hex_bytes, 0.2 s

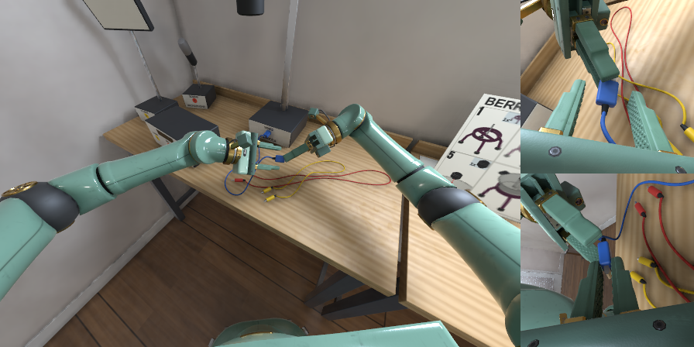R 82 357 384, -87 41 -28, 14 74 65, 11. L 45 354 379, 89 39 24, -9 67 -74, 46. Base. Head -5 48. Camera 479, 0 74 67, 100 0 0

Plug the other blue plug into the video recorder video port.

800800800800800800FFF7F37FF81A800800800959800800800800800
